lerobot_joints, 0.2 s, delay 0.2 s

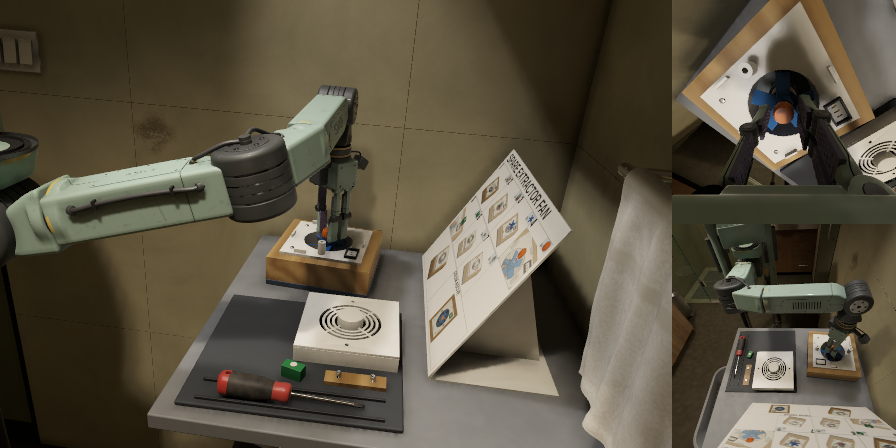R joints 22 104 -87 86 -76 94 38, 745 214 95, 0 0 -100, 46 -89 0, 35. Torso joints 578. Base. Camera 496 -749 522, 24 89 -39, 97 -23 7
{"j1.pos": 21.7, "j2.pos": 104.0, "j3.pos": -86.6, "j4.pos": 86.0, "j5.pos": -76.3, "j6.pos": 94.3, "j7.pos": 37.7, "grip.pos": 29, "t1.pos": 578.4, "forward.pos": 0.0, "left.pos": 0.0, "turn_left.pos": 0.0}

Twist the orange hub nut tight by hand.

{"j1.pos": 21.6, "j2.pos": 101.2, "j3.pos": -83.7, "j4.pos": 86.3, "j5.pos": -79.2, "j6.pos": 96.8, "j7.pos": -18.8, "grip.pos": 29, "t1.pos": 578.4, "forward.pos": 0.0, "left.pos": 0.0, "turn_left.pos": 0.0}
